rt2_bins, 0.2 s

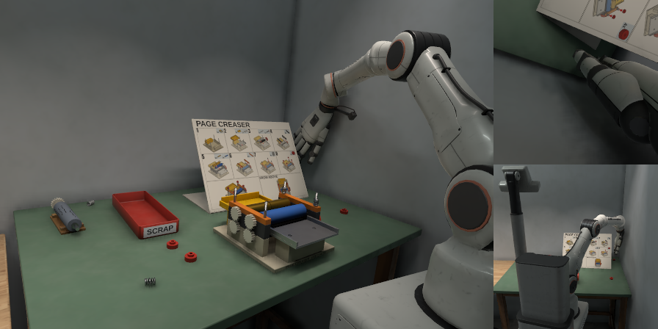R 818 -320 170, 33 -74 -58, 41 67 -62, 42, tips 79 148 105, 38 204 137, 6 218 145, -25 206 138, -57 174 121. Base. Camera -150 534 335, 87 -45 -20, -44 -89 8

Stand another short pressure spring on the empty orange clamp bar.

0 151 133 129 128 128 128 177 128 128 128 128 128 128 128 128 128 128 128 128 128 128 128 128 128 128
